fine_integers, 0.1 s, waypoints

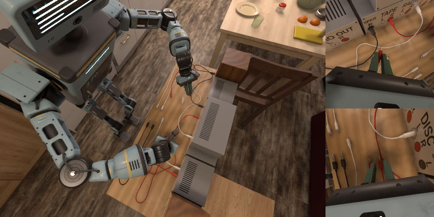R 576 -117 42, 0 50 -87, 100 -1 -1, 22. L 567 183 91, 40 -31 -86, -62 -78 -1, 10. Base. Camera 641 -306 844, -21 39 -90, 90 43 -2
57552,-11690,4220,-19402,-19135,-5052,2224,56731,18340,9067,27188,-9529,7455,1024,0,0,0

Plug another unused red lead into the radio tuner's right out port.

57579,-11791,3946,-19251,-19231,-5109,2224,59548,24090,8067,29659,-3037,8123,0,-12,20,2
